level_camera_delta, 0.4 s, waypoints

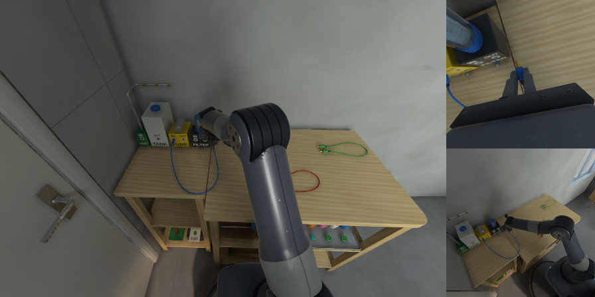R -44 561 630, 3 90 43, 100 -1 -6, 14. Base. Camera 658, 0 69 72, 100 0 0

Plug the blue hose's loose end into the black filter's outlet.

R492501500500496501486 B500500500
